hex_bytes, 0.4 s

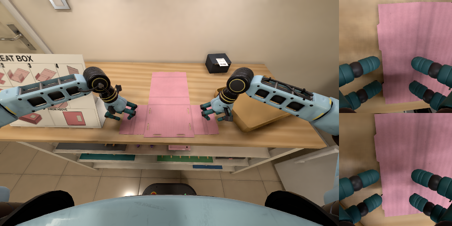R 201 472 309, -13 99 0, -99 -13 1, 36, tips 18 -26 110, 19 26 110, -19 26 110, -19 -26 110. L -207 471 313, 14 99 0, 99 -14 -1, 35, tips 19 25 110, 19 -25 110, -19 -26 110, -19 26 110. Base. Head 0 54. Camera 483, 0 81 58, 100 0 0

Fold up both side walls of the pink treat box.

80580A896800800800AE7800800800800800800800800800800800800801808896800800800AFA800800800800800800800800800800800800800800800800800
